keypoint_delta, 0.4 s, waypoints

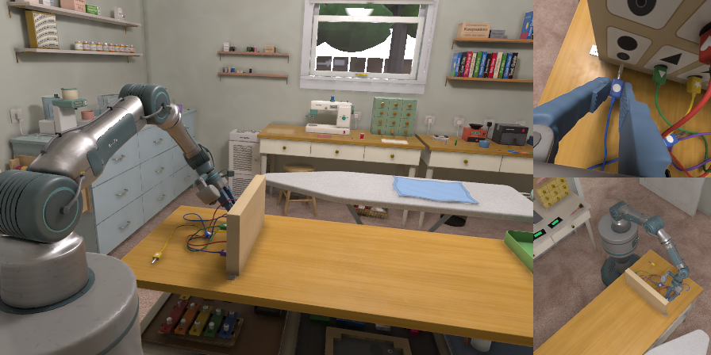R -103 546 1269, 56 82 -11, -21 1 -98, 19. Base. Camera 1382, 1 30 95, 100 -4 0

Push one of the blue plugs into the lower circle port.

R504501499496499482504499520 B500500500
